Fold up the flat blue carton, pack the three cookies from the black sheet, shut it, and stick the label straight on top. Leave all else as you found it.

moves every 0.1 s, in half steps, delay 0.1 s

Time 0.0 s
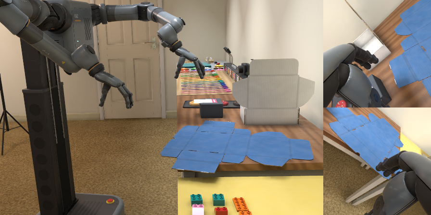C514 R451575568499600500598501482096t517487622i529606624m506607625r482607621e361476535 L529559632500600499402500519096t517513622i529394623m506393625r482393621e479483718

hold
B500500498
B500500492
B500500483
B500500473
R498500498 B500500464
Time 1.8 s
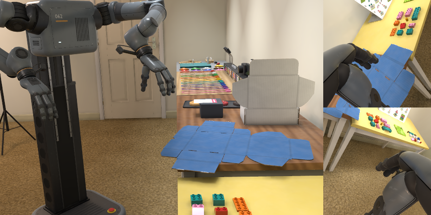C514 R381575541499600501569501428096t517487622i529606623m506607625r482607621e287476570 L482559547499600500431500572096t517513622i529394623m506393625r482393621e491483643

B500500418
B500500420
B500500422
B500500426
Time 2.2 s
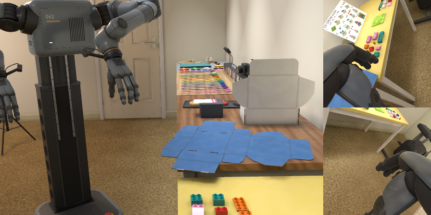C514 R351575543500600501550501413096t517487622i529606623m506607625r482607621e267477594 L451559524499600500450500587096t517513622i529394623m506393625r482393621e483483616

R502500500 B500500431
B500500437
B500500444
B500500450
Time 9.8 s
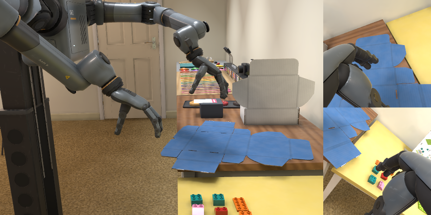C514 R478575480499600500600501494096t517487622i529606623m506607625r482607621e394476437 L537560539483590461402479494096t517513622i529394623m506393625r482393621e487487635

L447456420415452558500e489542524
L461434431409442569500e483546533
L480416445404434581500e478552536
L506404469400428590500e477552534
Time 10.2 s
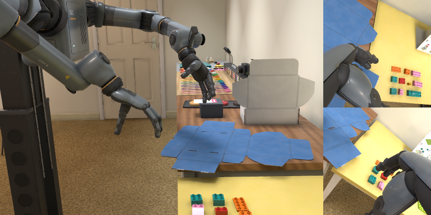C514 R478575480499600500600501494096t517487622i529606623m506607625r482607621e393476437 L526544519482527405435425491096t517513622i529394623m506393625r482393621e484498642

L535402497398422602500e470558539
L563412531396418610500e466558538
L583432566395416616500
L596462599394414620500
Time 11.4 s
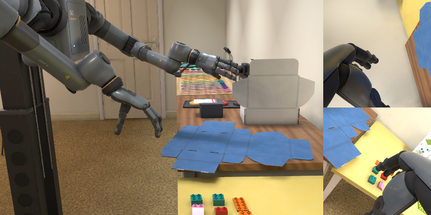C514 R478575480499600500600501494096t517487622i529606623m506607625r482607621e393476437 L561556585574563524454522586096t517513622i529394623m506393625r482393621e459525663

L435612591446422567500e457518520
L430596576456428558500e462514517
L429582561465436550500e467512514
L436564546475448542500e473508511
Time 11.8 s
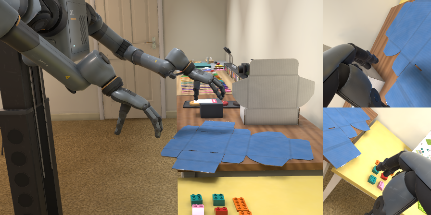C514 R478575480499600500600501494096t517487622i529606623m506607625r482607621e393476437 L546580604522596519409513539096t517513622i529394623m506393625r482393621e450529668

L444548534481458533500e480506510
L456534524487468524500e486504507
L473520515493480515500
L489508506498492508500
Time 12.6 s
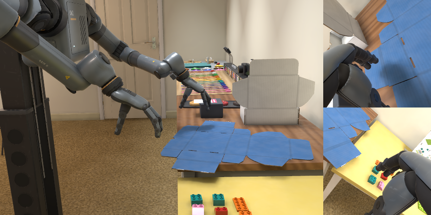C514 R478575480499600500600501494096t517487622i529606623m506607625r482607621e393476437 L533590610493599508401493508096t517513622i529394623m506393625r482393621e445530670

Re476528497
Re469542500
R500500500e471544502
R516504509500496502500e507528495 L504502501
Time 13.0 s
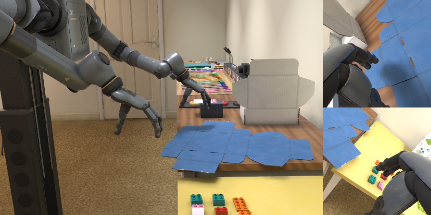C514 R478575480499600500600501493096t517487622i529606623m506607625r482607621e389482437 L533590610493599508401493509096t517513622i529394623m506393625r482393621e445530670

R536510515500492502500 L512506500
R554512517498492502500e555534491 L516510501
R562514518497490504500e542570496 L520512502
R565514523497488504500e536596503 L518510500
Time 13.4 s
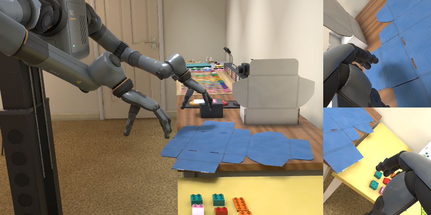C514 R486577482498600498600502498096t517487622i529606623m506607625r482607621e395488436 L536592611493599508401493509096t517513622i529394623m506393625r482393621e446531669

R570518526497488504500e547602511 L521510498
R589522532497484505500e574596519 L527514499
R607524538497480505500e596586529 L535518501
R616524542495480505500 L538520502
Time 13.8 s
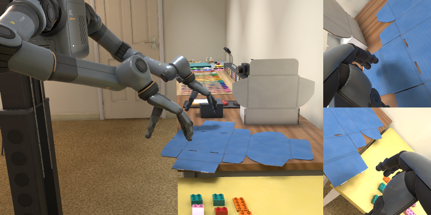C514 R503582488493600496599507509096t517487622i529606623m506607625r482607621e406509438 L541595610493599508401493509096t517513622i529394623m506393625r482393621e449532666

R614526541495480505500 L538520502
R608528540495480505500 L536518501
R594536531497484504500 L533518498
R573550521498488502500 L531516498
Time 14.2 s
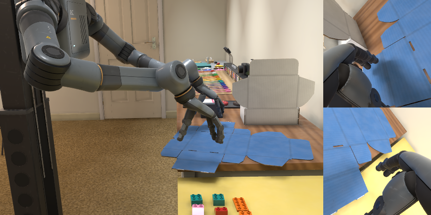C514 R527588496489599491596513523096t517487622i529606623m506607625r482607621e430522448 L549599611493599508401492509096t517513622i529394623m506393625r482393621e454533661

R547560509498492500500 L527514499
R522558502 L520510500
R505544497 L513506498
R497522495
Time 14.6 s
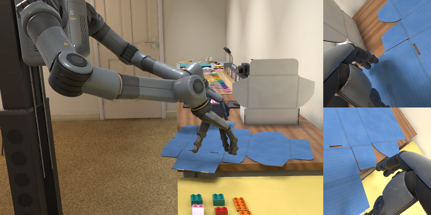C514 R536601498488599490595514528096t517487622i529606623m506607625r482607621e440529457 L555602610493599508401493509096t517513622i529394623m506393625r482393621e458534656

R499504496 L500500500
hold
hold
hold
R498514498 L515508495
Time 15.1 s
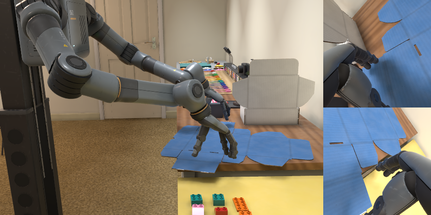C514 R535602498489599490595514528096t517487622i529606623m506607625r482607621e440529458 L555602610493599508401493509096t517513622i529394623m506393625r482393621e458534655

R499528496 L533518490
R499536496 L543522488
R500534498 L545522489
R496528501 L541520490
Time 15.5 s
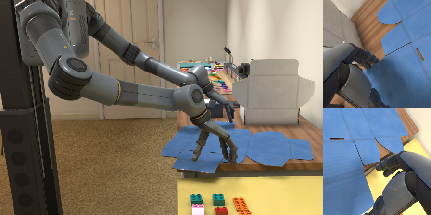C514 R535607497489599490595513528096t517487622i529606623m506607625r482607621e440531459 L561605609493599507401492509096t517513622i529394623m506393625r482393621e462534649

R493518507 L530518492
R489510514 L512514492
R490504518 L493512493
R493500513
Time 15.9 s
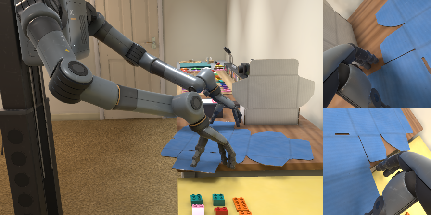C514 R534612499489599490595513528096t517487622i529606623m506607625r482607621e439534461 L567610606493599508401492509096t517513622i529394623m506393625r482393621e466534641

R497498505
hold
hold
R494500501 L476502505500504500500
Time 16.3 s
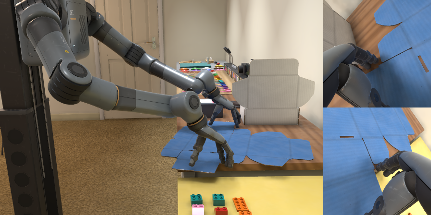C514 R533611500489599490595513528096t517487622i529606623m506607625r482607621e439534461 L566610606493599508401493509096t517513622i529394623m506393625r482393621e466534641

R487500502500498498500 L453504513500508500500
R487502502 L434504522500512500500e456504567
R491502502501498496500 L426504524500514500500e451498570
R495502503 L424504524500514502500e448496567
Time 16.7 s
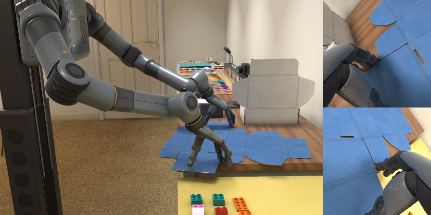C514 R531612501491599490595512528096t517487622i529606623m506607625r482607621e436534460 L556610609495600508401494515096t517513622i529393623m506392624r482393621e457535654

R496502499501498496500 L424504522500516502500m500502500e449492561
R496502499503498496500 L425502520500518502500
R492502500503498496500 L423502517499518504500m500502501
R480502498501498496500 L430502514499518504500
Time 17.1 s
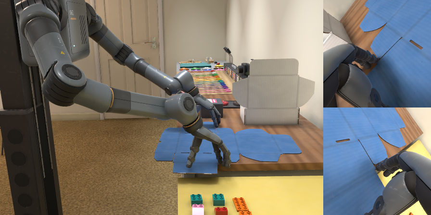C514 R530612501494599491595509530096t517487622i529606623m506607625r482607621e434535459 L540611613496600509404494527096t517513622i529393623m506393624r482393621e446533666

R473502495501498496500 L441502509500518502500i500501501
R478502496500498498500 L463504503500512502500m500502501
L485504501
Lm500502500
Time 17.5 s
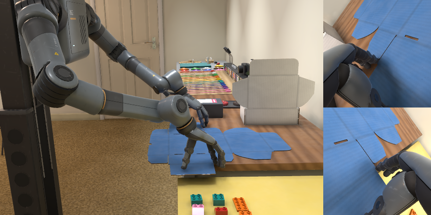C514 R526612500496600491595507532096t517487622i529606623m506607625r482607621e430535457 L530610615497600509407494537096t517513622i529395624m506392625r482393621e441531671

hold
L500504502502500502500m500502500
hold
R504492499 L501494506i500498499
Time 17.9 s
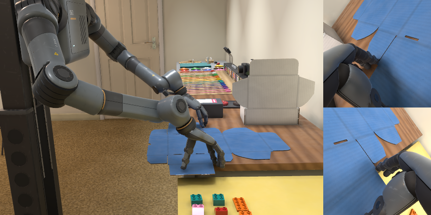C514 R526612500496600491595507532096t517487622i529606623m506607625r482607621e430535457 L530610615497600508407494537096t517513622i529395624m506394625r482393621e441531671

R511476496500498500500 L503476515502498502500
R515454499502500500500e513476484 L502456513m500499500
R515438505506506499500e511474484 L492442500
R523436517511514498500 L474452478498504500500
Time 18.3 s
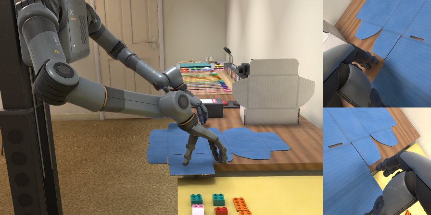C514 R528607500496600492595507532096t517487622i529606623m506607625r482607621e432532455 L530606617496600509407493536096t517513622i529397624m506394625r482393621e441528674

R531448527515522499500 L448476453496510499500
R540456536518528500500 L429500435494514499500i500497499
R543462539521530498500 L423510427494514499500
R541466539521528496500 L421512425494514499500e476522495
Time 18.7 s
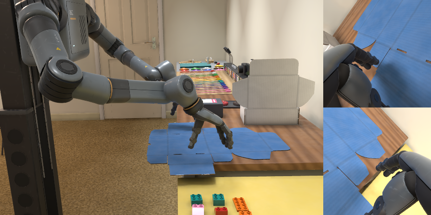C514 R536594507497600505599503515096t517487622i529606623m506607625r482607621e436533458 L518600606498600506410495543096t517513622i529397624m506393625r482393621e435528676

R538470536519526498500 L420512423494516499500
R525478526513518498500 L419512425494516499500
R512488513506508499500 L419514425494514499500
R502498502 L428512433494512501500
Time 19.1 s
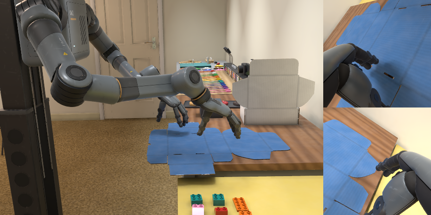C514 R543589514500599517600500499096t517487622i529606623m506607625r482607621e439536463 L501602590500600503415498553096t517513622i529395624m506393625r482393621e429534673

L442508445496510501500
L464506464498508500500
L485504485
hold
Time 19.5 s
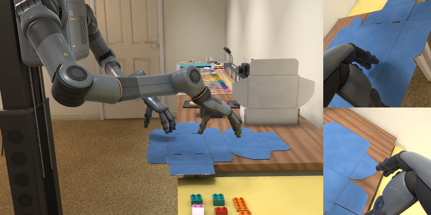C514 R543589514500598517600500499096t517487622i529606623m506607625r482607621e439536463 L490604580500600500419500559096t517513622i529395624m506393625r482393621e427538671

hold
hold
hold
R500498500 L500498500
Re501508494 Le505506505
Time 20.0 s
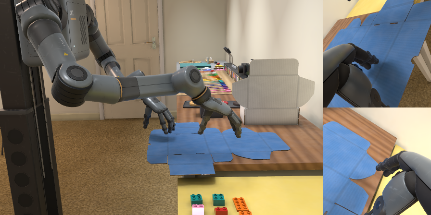C514 R543589514500599517600500499096t517487622i529606623m506607625r482607621e439536463 L490604580500600500419500559096t517513622i529395624m506393625r482393621e427538671

Re502516490 Le506516509
Re502522490 Le506522509
Re502522492 Le506520509
R500498498e502518492 L500500500e505518507
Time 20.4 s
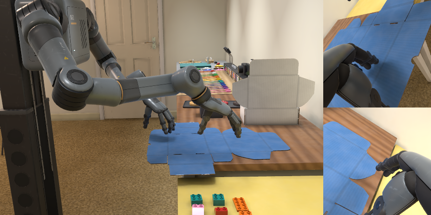C514 R543589514500598517600500498096t517487622i529606623m506607625r482607621e440540461 L491604580500600500419500559096t517513622i529395624m506393625r482393621e428542673

R500500500e501514494 Le503514505
Re501508496
R500500500 L500500500
hold
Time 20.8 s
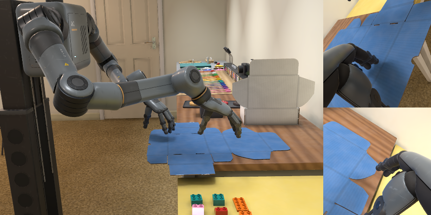C514 R543589514500598517600500498096t517487622i529606623m506607625r482607621e440542461 L490604580500600500419500559096t517513622i529395624m506393625r482393621e428544673

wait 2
Lt501500500i500498499
Lt520488503i501491496m500496499r500499500
Lt550459496i502480490m500485497r499491497
Lt559429478i504465476m500472491r498484493
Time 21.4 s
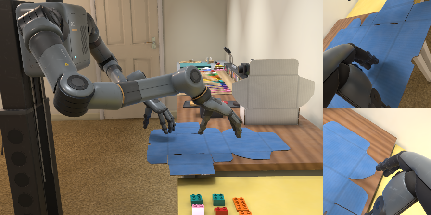C514 R543589514500599517600500499096t517487622i529606623m506607625r482607621e440542460 L490604580500600500419500559096t521511623i529395624m506393625r482393621e429544673

Lt535411459i504469476m500463482r497471483
Lt493419455i502482484m500474485
Lm500486489
Li501496495m500492492r499492492
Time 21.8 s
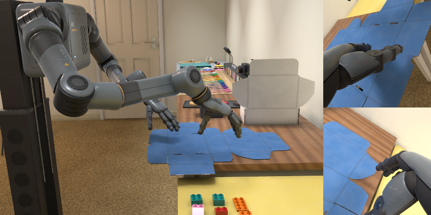C514 R543589514500599517600500499096t517487622i529606623m506607625r482607621e440542461 L490604580500600500419500559035t574409580i533362602m506353608r479363605e429544673

Lr499494493
Rt501500500 Lr499495494
Rt520512503i501507497m500504500r500501500
Rt550541496i502520489m500514497r499509497
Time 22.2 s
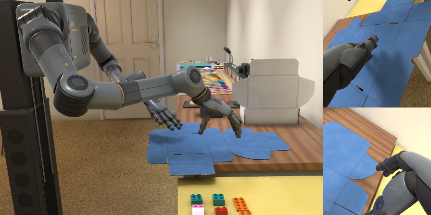C514 R543589514500599517600500499096t517487622i529606623m506607625r482607621e440542461 L490604580500600500419500559026t559397574i533361601m506347602r478357598e429544673

Rt559571478i503527482m500527491r498516493
Rt535589458i504531474m500536482r497529483
Rt498578456i503522480m500527484
Rt480548472i501511488m500517487
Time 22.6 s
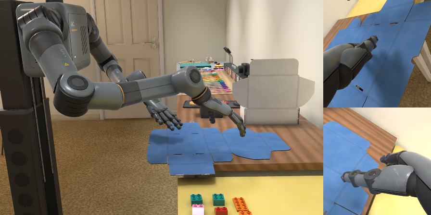C514 R543589514500599517600500499063t582552604i532631609m506634616r480624614e440542461 L490604580500600500419500559026t558397574i533361601m506347602r478356597e429544673

Rt482521489i500503496m500508493r499505495
Rt493505498i499490508m500499500r500501499
Rt500500501i497469515m500478513r501489507
Rt503496503i495452510m500452515r503466512
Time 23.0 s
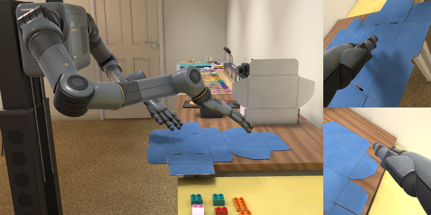C514 R543589514500598517600500499029t563600576i533640599m506651604r479639603e440542461 L490604580500600500419500559026t558397574i533361601m506347602r478356597e429544673

Ri496454499m500447503r505450505
Rt502496502i497471494m500461496r504457497
Ri499488496m500481495r502474491
Rt501499501i500495498m500491497
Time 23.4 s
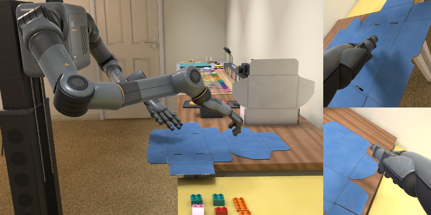C514 R543589514500599517600500499000t566596579i528586607m506594614r483590611e440542461 L490604580500600500419500559026t558397574i533361601m506347602r478356597e429544673

hold
R504500501 L496502501
R520498502500500498500 L478506500
R540498504501500496500 L453512501
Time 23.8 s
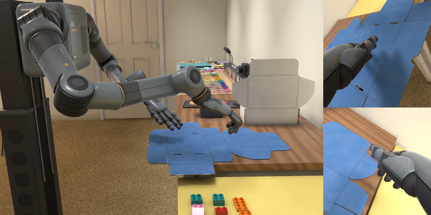C514 R544589514500598517600500499000t567595579i527581605m506585611r484579606e441542461 L490605580500600500419500559026t558397574i533361601m506347602r478356597e427544674

R564496507501500494500 L429518500
R582496510499500494500 L416526502
R589496512500500492500 L430538502
R592496510500500492500 L455546501
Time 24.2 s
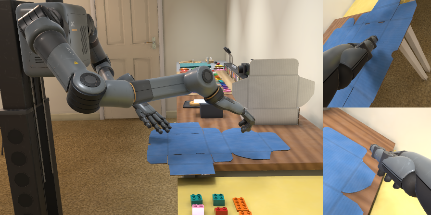C514 R559588515504598517600496499000t567595579i527581605m506585611r484579606e452541470 L475609580500600500419500559026t558397574i533361601m506347602r478356597e415546674

R590496508500500492500 L480540498
R584496507500500492500 L496530497
R568496506 L502522500
R548496506499500494500 L502520500
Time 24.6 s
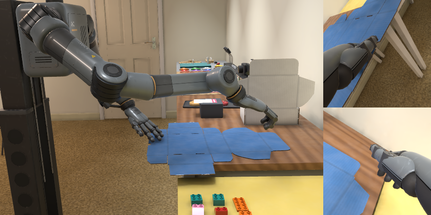C514 R576588516508598517600492499000t567595579i527581605m506585611r484579606e462537480 L471617580500600500419500559026t558397574i533361601m506347602r478356597e412547673

R524498503 L500520500
L500518500
L500510500
Lm500501501e508498502
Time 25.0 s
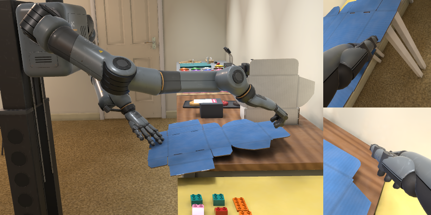C514 R582587517511598517599489499000t567595579i527581605m506585611r484579606e466534485 L471621580500600500419500559027t558397574i533361601m506346600r478356597e412549672

hold
hold
Lm500502502
hold
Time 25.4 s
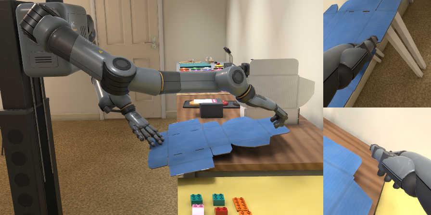C514 R582587517511598517599489499000t567595579i527581605m506585611r484579606e466534485 L471621580501600500419500559027t558397574i533361601m506346600r478356597e412548672

R502500500e506486491 Lm500503503
Re510470482
R502498500e513462478 L500502500500500502500m500503503
Re514462480 Lm500503503
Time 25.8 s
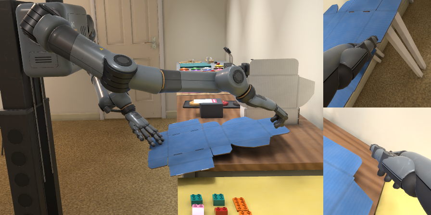C514 R582587517511598517599489499000t567595579i527581605m506585611r484579606e467531483 L471621580501600500419500559027t558397574i533361601m506347600r478356597e412548672

R498500500e512462482 Lm500503504
Re513458484 Lm500502503
Re515458489 Lm500502503
R500500500e514458493
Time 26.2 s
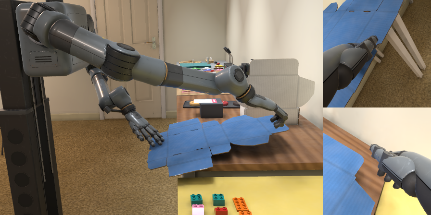C514 R582587517511598517599489499000t567595579i527581605m506585611r484579606e470523480 L471621580500600500419500559026t558397574i533361601m506348602r478356597e412548672

R500502500e516460499 L500500500
Re514458501
R500510500e515472509
R504530499
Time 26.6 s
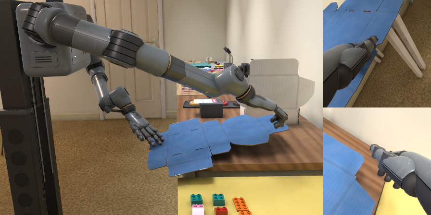C514 R582587517511598517599489499000t567595579i527581605m506585611r484579606e473514479 L471621580500600500419500559026t558397574i533361601m506348602r478356597e412548672

R510554500 Lm500501501
R512578500500500502500
R512578500
R508564500
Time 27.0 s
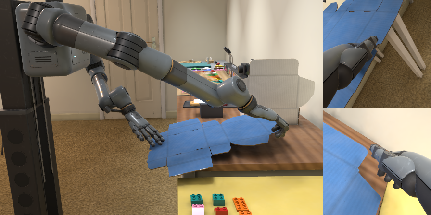C514 R584598517510598517599490499000t567595579i527581605m506585611r484579606e475519487 L471621580500600500419500559026t558397574i533361601m506348602r478356597e412548672

R504550499 Lm500501501
R496538501
R487524502
R478512498 Lm500501501
